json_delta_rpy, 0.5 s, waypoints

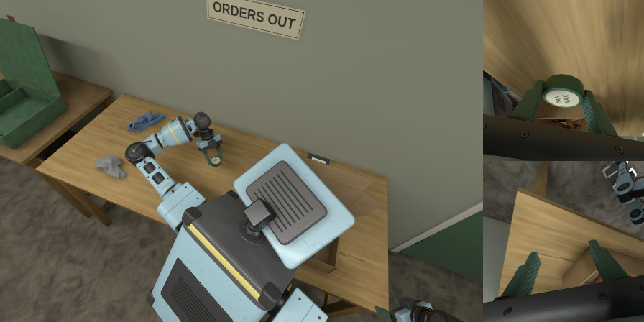R 336 -475 170, 17 29 -94, -86 50 0, 70. L 354 408 152, -10 -49 -87, 98 -19 -1, 54. Base. Camera -108 -124 1071, 48 38 -79, 68 -73 6

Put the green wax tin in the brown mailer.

{"right": {"position": {"x": -0.3, "y": -0.8, "z": -0.3}, "rotation": {"roll": 0.1, "pitch": 0.0, "yaw": 0.0}}, "left": {"position": {"x": -0.2, "y": -0.7, "z": 0.6}, "rotation": {"roll": 0.1, "pitch": 0.0, "yaw": 0.0}, "grip": 0.46}, "base": {"forward": -4.5, "left": -61.4, "turn_left": 5.8}}
